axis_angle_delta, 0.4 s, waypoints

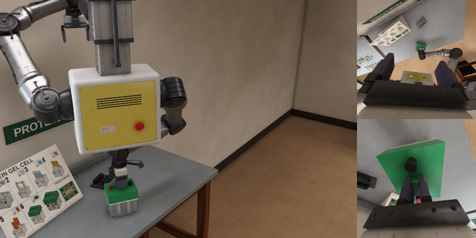R 191 -33 142, 0 0 -100, -100 -4 0, 16. L 460 80 781, 1 0 -100, 0 -100 0, 94. Base. Camera -1255 208 1069, 87 -32 -38, -34 -94 1

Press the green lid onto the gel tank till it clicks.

right position: -0.1 0.1 -1.0; rotation: 0.25 -0.70 0.67 0.6; gripper: 0.0
left position: 0.0 0.1 0.0; rotation: 0.31 -0.93 -0.19 0.7
base: 0.0 0.0 0.1
